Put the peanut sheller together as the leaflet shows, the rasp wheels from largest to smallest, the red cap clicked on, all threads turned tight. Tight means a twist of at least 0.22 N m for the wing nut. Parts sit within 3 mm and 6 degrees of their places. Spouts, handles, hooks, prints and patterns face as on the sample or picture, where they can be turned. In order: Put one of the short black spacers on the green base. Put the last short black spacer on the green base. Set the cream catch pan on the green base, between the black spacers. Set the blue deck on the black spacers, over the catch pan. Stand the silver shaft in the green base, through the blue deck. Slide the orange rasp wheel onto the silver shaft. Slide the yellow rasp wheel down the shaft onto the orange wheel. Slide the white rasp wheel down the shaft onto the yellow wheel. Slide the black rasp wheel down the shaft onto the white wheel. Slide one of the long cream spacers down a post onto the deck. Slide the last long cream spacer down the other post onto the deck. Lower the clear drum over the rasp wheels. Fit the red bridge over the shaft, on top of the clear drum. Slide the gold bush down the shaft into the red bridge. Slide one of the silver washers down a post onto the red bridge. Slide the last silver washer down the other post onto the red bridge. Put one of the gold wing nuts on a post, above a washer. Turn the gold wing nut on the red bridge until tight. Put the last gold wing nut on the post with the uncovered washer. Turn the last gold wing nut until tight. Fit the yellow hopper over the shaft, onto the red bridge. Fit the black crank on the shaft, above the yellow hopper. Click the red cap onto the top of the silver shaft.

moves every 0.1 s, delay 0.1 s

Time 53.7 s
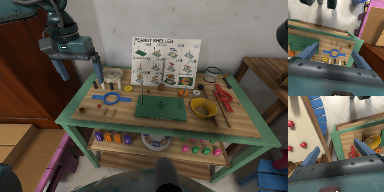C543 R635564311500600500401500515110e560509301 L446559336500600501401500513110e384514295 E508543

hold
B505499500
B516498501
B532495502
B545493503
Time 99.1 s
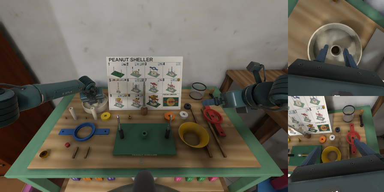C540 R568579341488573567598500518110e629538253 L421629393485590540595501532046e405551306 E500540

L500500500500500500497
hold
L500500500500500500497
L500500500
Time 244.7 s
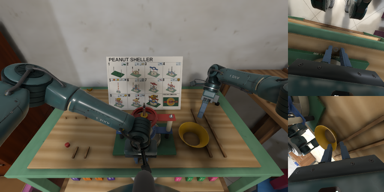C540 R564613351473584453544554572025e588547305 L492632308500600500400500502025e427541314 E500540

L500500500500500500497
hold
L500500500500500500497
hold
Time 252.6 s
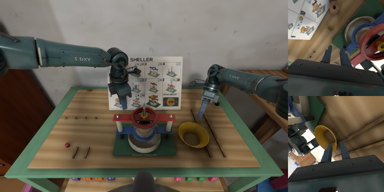C540 R564614351473584453544554572025e588547305 L472597354499600500552501414026e416520309 E500540

L501509506500482499500
L501508506501482500500
L502509506500482500500
L501509505500482500500
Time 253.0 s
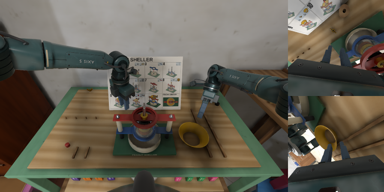C540 R564614351473584453544554572025e588547305 L473601356500600501573501432026e419521310 E500540

L501509505500482500500
L501509506500482500500
L502510506500482500500
L502509506500482500500
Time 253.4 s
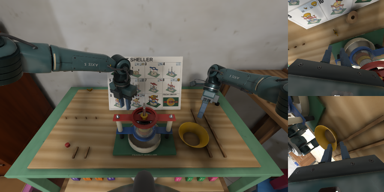C540 R564614351473584453544554572025e588547305 L473604359500600500587501451026e421523311 E500540

L501509506500482500500
L501509505500482500500
L502510505501482500500
L502509506501482500500
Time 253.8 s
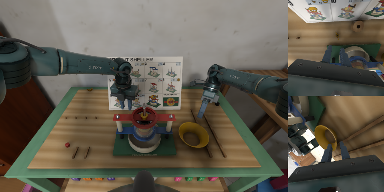C540 R564614351473584453544554572025e588547305 L474609361500600501598501481026e424526312 E500540

L501509506500482500500
L501509506500482500500
L502509506500482500500
L502509505500483500500
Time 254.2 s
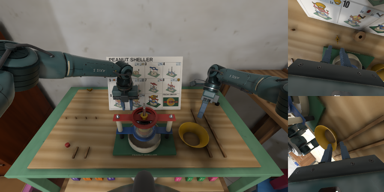C540 R564614351473584453544554572025e588547305 L474613364499600501600500508026e427529313 E500540

L501509505500484500500
L501508505500486500500
L501506504500489500500
L501504502500492500500
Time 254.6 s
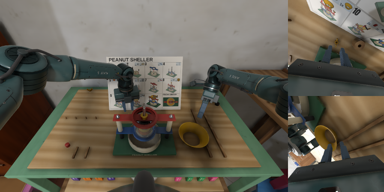C540 R564614351473584453544554572025e588547305 L475616366499600500596500529026e430532314 E500540

L500502501
L500501500500499500500
L500500500
hold
hold
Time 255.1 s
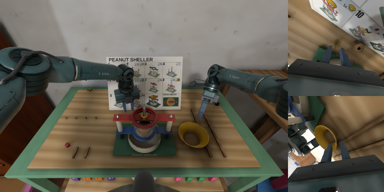C540 R564614351472584453544554572025e588547305 L475617366499600500595500532026e430532314 E500540

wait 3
L500506500
L500512500500499500500
L500520500
L500524500500499500500
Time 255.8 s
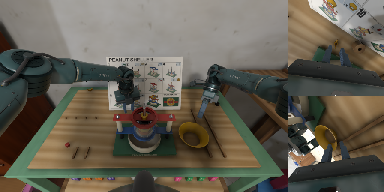C540 R564614351473584453544554572025e588547305 L475620366499600500594500533026e431535314 E500540

L500523500
L500519500
L500514500
L500511500
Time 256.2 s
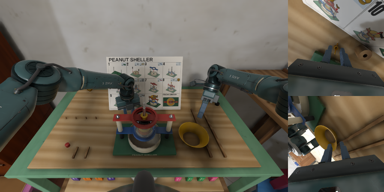C540 R564614351473584453544554572025e588547305 L475630366499600500594501534026e433541314 E500540

L500506500
hold
hold
L500500500500499500495
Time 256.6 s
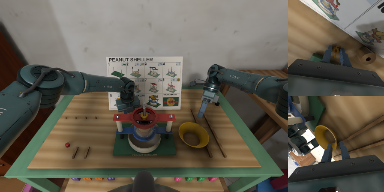C540 R564614351472584453544554572025e588547305 L475632366499600500594501534026e433542314 E500540

hold
L500500500500500500495
hold
L500500500500500500495
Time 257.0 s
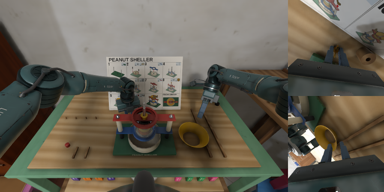C540 R564614351472584453544554572025e588547305 L475632366499600500594501534016e433542314 E500540

hold
hold
hold
L500493500500500500495e501493501
L500485500
